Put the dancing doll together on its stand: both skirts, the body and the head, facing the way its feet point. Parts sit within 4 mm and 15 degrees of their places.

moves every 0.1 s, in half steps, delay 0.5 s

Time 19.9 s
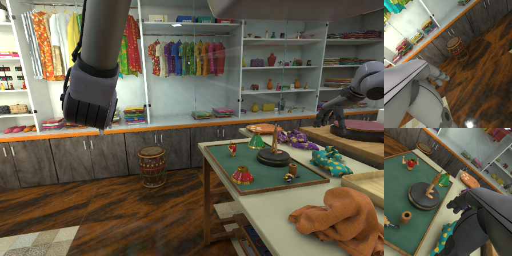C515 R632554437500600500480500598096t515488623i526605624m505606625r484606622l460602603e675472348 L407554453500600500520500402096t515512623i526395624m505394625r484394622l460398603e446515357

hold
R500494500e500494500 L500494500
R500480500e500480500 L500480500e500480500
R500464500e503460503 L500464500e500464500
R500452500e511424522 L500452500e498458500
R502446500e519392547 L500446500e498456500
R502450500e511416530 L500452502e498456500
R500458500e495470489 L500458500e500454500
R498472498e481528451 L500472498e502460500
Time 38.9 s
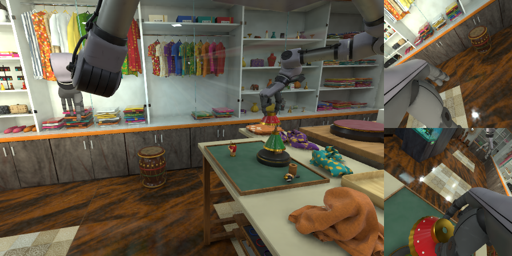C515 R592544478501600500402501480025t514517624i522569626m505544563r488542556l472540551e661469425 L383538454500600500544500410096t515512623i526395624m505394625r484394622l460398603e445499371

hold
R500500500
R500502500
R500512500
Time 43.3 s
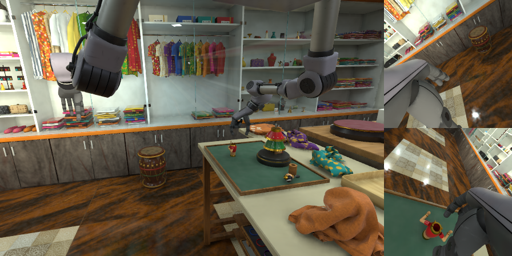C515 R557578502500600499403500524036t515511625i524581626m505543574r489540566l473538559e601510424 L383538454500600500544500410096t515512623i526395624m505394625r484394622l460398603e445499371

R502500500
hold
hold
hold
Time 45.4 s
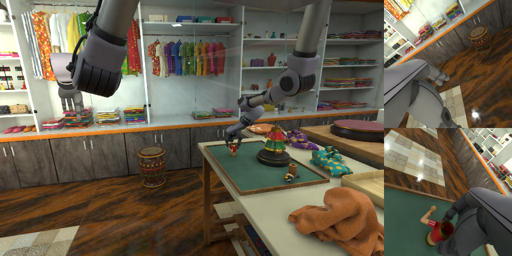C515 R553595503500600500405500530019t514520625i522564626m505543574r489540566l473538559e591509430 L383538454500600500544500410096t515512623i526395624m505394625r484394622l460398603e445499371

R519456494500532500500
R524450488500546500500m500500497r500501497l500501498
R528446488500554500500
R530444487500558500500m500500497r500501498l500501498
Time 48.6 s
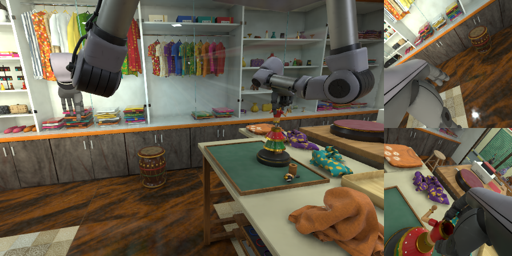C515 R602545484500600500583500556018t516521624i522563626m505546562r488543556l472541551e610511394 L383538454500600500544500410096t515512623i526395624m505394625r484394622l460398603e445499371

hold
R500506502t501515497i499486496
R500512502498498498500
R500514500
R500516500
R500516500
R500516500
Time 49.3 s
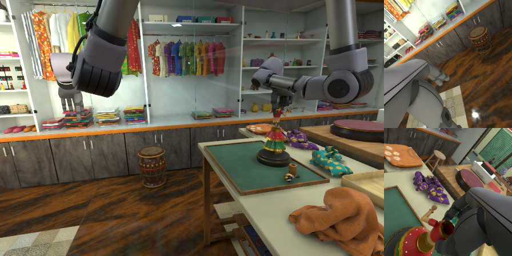C515 R602545484500600500583500556018t516521624i522563626m505546562r488543556l472541551e609511394 L383538454500600500544500410096t515512623i526395624m505394625r484394622l460398603e445499371

R500516500
R500514500
hold
hold
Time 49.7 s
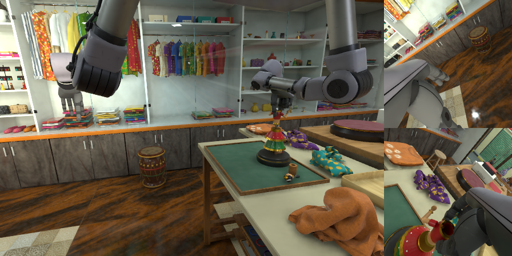C515 R602549484501600499582500557018t515521624i522563626m505546562r488543556l472541551e609511394 L383538454500600500544500410096t515512623i526395624m505394625r484394622l460398603e445499371

R500500500
hold
Rt502511498i499489497
Rt501504499i500496499
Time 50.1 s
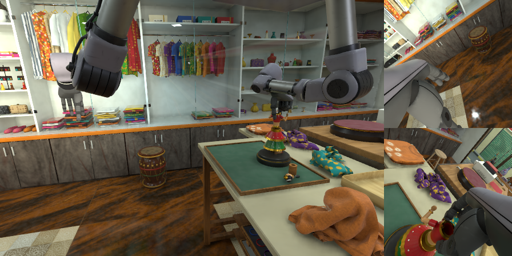C515 R602552484501600499582500557018t515521624i522563626m505546562r488543556l472541551e608511393 L383538454500600500544500410096t515512623i526395624m505394625r484394622l460398603e445499371

R500500500500502500500t500499500i500501500
hold
R500498500t500499500i500501500
R500486500
R500470500500498500500t500497500i500503500
R500450500t501494500i501507499m500499503r500499503l500499502
R500434500t500492500i501512499m500499506r500499505l501498505
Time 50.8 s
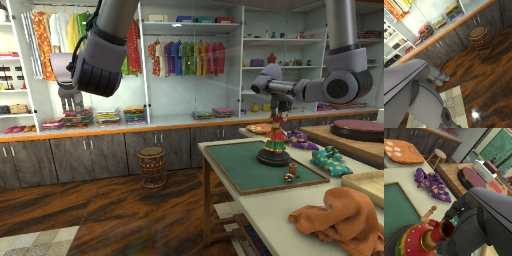C515 R602552484501600499583500556021t514520624i522565626m505546562r488543556l472541551e608511393 L383538454500600500544500410096t515512623i526395624m505394625r484394622l460398603e445499371

R500416502t500494500r500499505l501498506
R498408502t500498500m500500506r500499505l500498505
R498414500m500500505r500499504l500499503
R500428500t500502500m500499505r500499504l500500502
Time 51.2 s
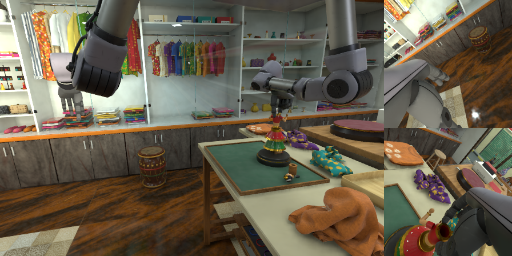C515 R602546484501600499583500556025t515517624i522569626m505545563r488543557l472540552e609511394 L383538454500600500544500410096t515512623i526395624m505394625r484394622l460398603e445499371

R500448500t500503500r500499502l500500501
R500466502t500502500r500499501l500500501
R500482500
hold
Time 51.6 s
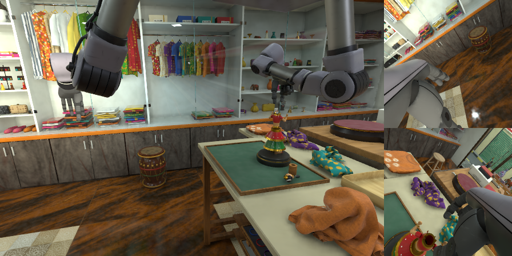C515 R602528484500600500582500557035t515512624i523578625m505544571r489541564l473538558e610511401 L383538454500600500544500410096t515512623i526395624m505394625r484394622l460398603e445499371

hold
hold
B497501500
B488503500
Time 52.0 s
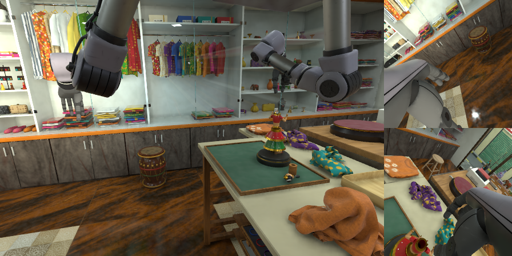C515 R602519484501600499582500557032t515514624i523578625m505543574r489540566l473538559e611511405 L383538454500600500544500410096t515512623i526395624m505394625r484394622l460398603e445499371

B475507500
B462510500
B452512500
B444514501
B438516501
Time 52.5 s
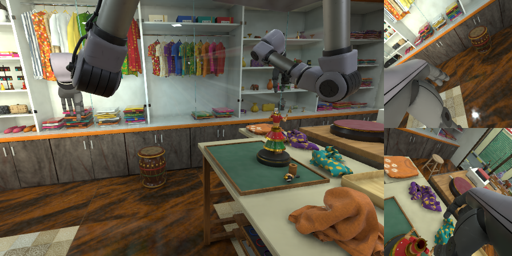C515 R602519484501600499583500557032t515514624i523578625m505543574r489540566l473538560e611511404 L383538453500600500544500410096t515512623i526395624m505394625r484394622l460398603e445499369

R500502498 B437517501
B438517500
B441516500
B449513501
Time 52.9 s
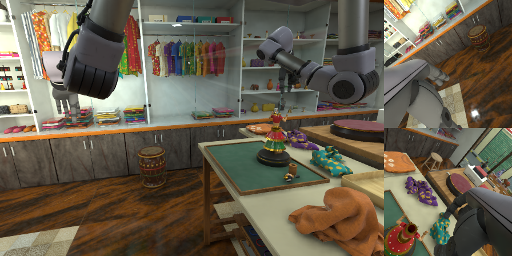C515 R606519467501600499582500557032t515514624i523578625m505543574r489540566l473538560e615511385 L386538436500600500544500410096t515512623i526395624m505394625r484394622l460398603e449499350

B459510501
B469508500
B481505500
hold
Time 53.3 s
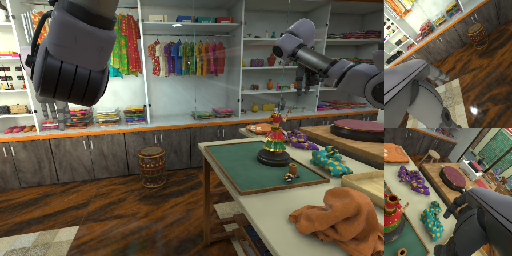C515 R611520440501600499582500557032t515514624i523578625m505543574r489540566l473538560e620511358 L392538409500600500544500410096t515512623i526395624m505394625r484394622l460398603e455499323

hold
hold
hold
hold
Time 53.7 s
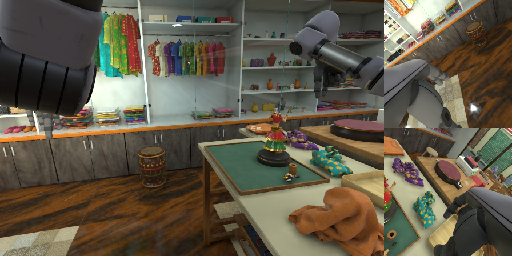C515 R614520423501600499582500557032t515514624i523578625m505543574r489540566l473538560e623511344 L395539392500600500544500410096t515512623i526395624m505394625r484394622l460398603e458499309

hold
R491512504500496498500
R481526508499492496500
R472546511498480492500
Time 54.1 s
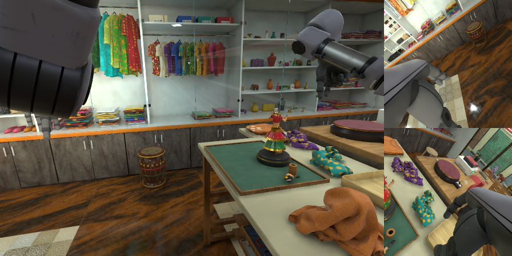C515 R614520423501600499582500557032t515514624i523578625m505543574r489540566l473538560e623511344 L395538392500600500544500410096t515512623i526395624m505394625r484394622l460398603e458499309

R468564511497466486500
R463584510494456483500
R459596511494450481500
R462602513495446479500
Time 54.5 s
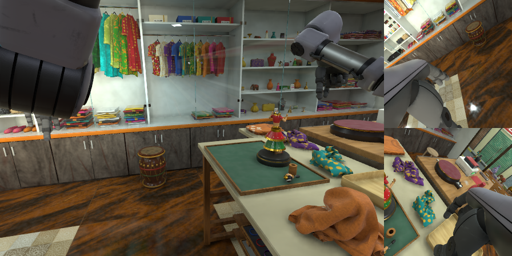C515 R612522424502600499581499559032t515514624i523578625m505543574r489540566l473538560e619512343 L395538392500600500544500410096t515512623i526395624m505394625r484394622l460398603e458499309

R463606510495444479500
R463606510496444480500
R465604510496444480500
R469606509496444480500
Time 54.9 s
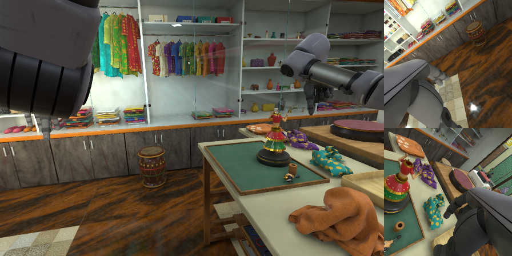C515 R605538427514599497560494580032t515514624i523578625m505543574r489540566l473538560e609513334 L395538392500600500544500410096t515512623i526395624m505394625r484394622l460398603e458499309

R471608509495444479500
R474606510496446480500
R476606512494446481500
R484594510494452483500
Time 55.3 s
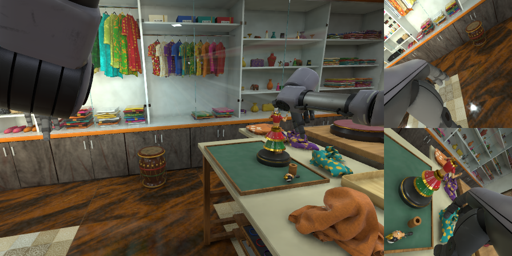C515 R598560429531595501522492597032t515514624i523578625m505543574r489540566l473538560e605512328 L395538392500600500544500410096t515512623i526395624m505394625r484394622l460398603e458499309

R492578508497460486500
R499558506498474492500
R505540505
R505518503500496500500
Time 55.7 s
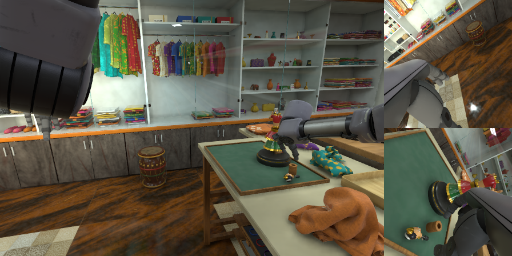C515 R593582432543590511482496598032t515514624i523578625m505543574r489540566l473538560e604513331 L395538392500600500544500410096t515512623i526395624m505394625r484394622l460398603e458499309

R502506502
hold
R500500502
R502502502t500501500i500499500
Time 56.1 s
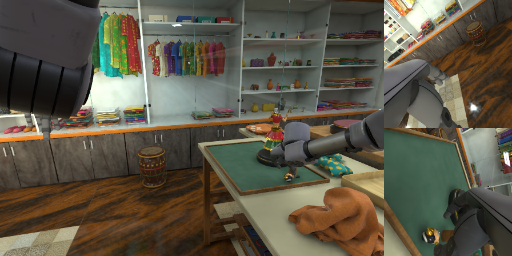C515 R592595433547586518463500593032t515514624i523578625m505543574r489540566l473538560e605513337 L395538392500600500544500410096t515512623i526395624m505394625r484394622l460398603e458499309

R507510505t500505500i499495500
R512518506
R514524507t500504500i499496500
R514526507t500504500i499496500
R514526507t500504500i500496500
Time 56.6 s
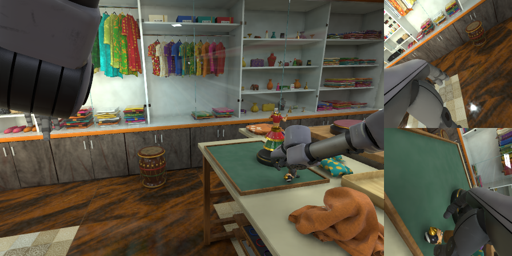C515 R593596434547587519462500593032t515514624i523578625m505543574r489540566l473538560e605513338 L395538392500600500544500410096t515512623i526395624m505394625r484394622l460398603e458499309

R512522506500500502500t500504500i500496500
R507514503t500504500i500496500
R502504502t500504500i500496500
Rt500505500i500496500
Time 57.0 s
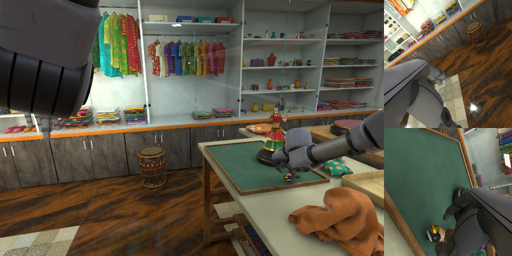C515 R595600435547586519462500593024t515519624i523573625m505543574r489540566l473538560e606513342 L395538392500600500544500410096t515512623i526395624m505394625r484394622l460398603e458499309

Rt500505500i500496500
Rt500505500i500496500
Rt501505499i500496499
Rt501512496i499488496m500500497r500501498l500500498
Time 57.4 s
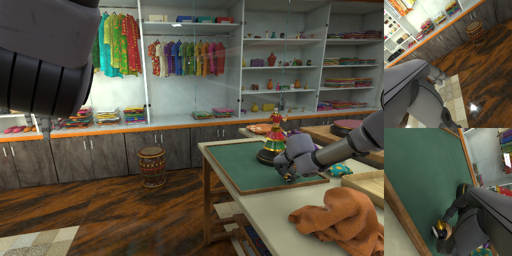C515 R597604436546587519463500593017t515524624i522568625m505543574r489540566l473538560e607513345 L395538392500600500544500410096t515512623i526395624m505394625r484394622l460398603e458499309

Rt502520493i498481492r500500497
Rt502520493i498480492m500500497r500500497l500500497
R500498500t503521494m500500497r500500497
R500486500i498480493m500500497r500500497l500500498
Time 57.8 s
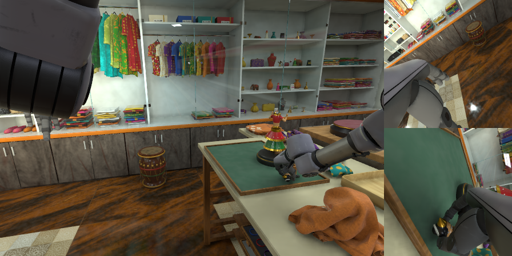C515 R597604436546587519463500593012t515527625i522565626m505543574r489540566l473538560e607513344 L395538392500600500544500410096t515512623i526395624m505394625r484394622l460398603e458499309

R500470500t505517495i499483494m500500497r500500497l500500498
R500450500t505510498i499489497m500500497r500501497l500500498
R500432502498500502500t504508498i499491497m500500497r500501497l500501498
R504418516499506515500t503509498i499490497m500500497l500501498
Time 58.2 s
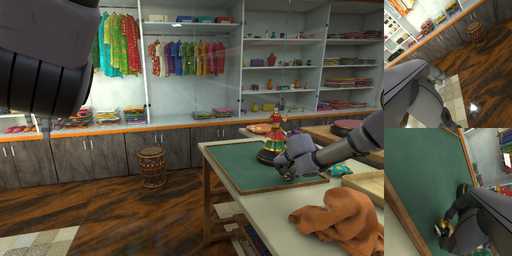C515 R597604436546587519462500593010t513529624i522563625m505543570r489540562l473538556e607513344 L395538392500600500544500410096t515512623i526395624m505394625r484394622l460398603e458499309

R509406529498512529500t503512497i499487496m500500497r500501498l500501498
R513400540497516542500t503515496i499485495m500501498l500501498
R512402544495518550500t503517495i499484494r500501499
R511408547495518550500t503518495i499483494m500501499r500501499l500501499
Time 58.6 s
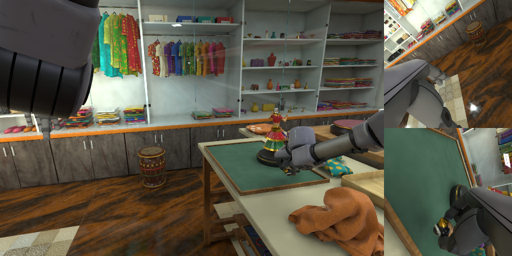C515 R597594436545587519462500593011t515528624i522564625m505544566r488541558l473538554e608513338 L395538391500600500544500410096t515512623i526395624m505394625r484394622l460398603e458499309

R512406551495518552500t503519494i499482493
R512408551495518552500t503520494i498481493
R514410552495520552500t503521493i498480492
R514414554495520552500t504517495i499483494
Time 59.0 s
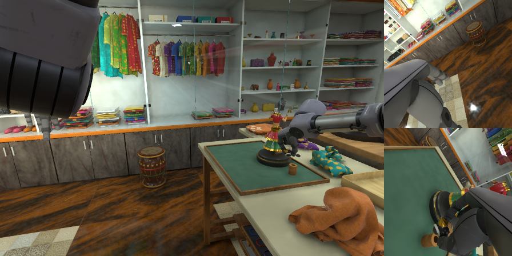C515 R598575443521597513473492596011t515528624i522564625m505544563r488542556l472539552e619512338 L395538392500600500544500410096t515512623i526395624m505394625r484394622l460398603e458499309

R515416558495518552500t504511498i499489497
R514418560495518552500t504509498i499490497
R515422564495518552500t503512497i499488496
R514430569495518552500t502510498i499490497
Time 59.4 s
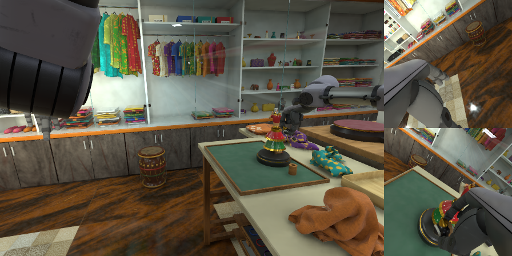C515 R599555453485598510490489599010t514529624i522563625m505545562r488543555l472540551e637506348 L395538392500600500544500410096t515512623i526395624m505394625r484394622l460398603e458499309

R515440575497518550500
R512462571498516544500t502509498i499491497
R510486561497514533500t503512497i499489497
R509504547499510521500t503514496i499487496
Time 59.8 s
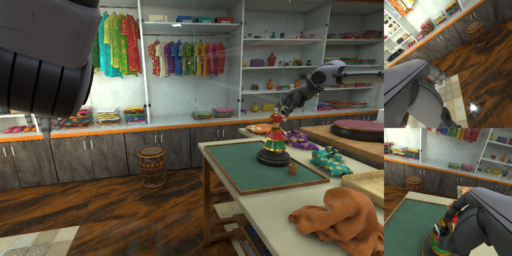C515 R601538466451586511507492599011t515528624i522564625m505545562r488543555l472540551e652494360 L395538392500600500544500410096t515512623i526395624m505394625r484394622l460398603e458499309

R505512532500504510500t503516495i499485494
R501510514t503518495i499482494
Rt502511497i499489496
Rt503509498i499491497
